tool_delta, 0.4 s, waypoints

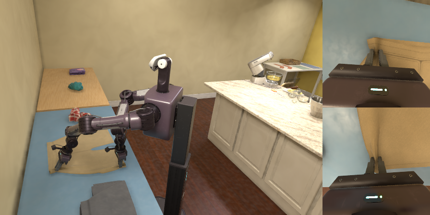R -199 1031 1229, 0 100 0, -44 0 90, 10. L -597 1028 1156, -45 86 -22, -45 0 89, 15. Base. Camera 1846, 3 42 91, 100 -8 0

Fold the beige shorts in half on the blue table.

R499502503499500500495 L498500503501500500492 B500500500
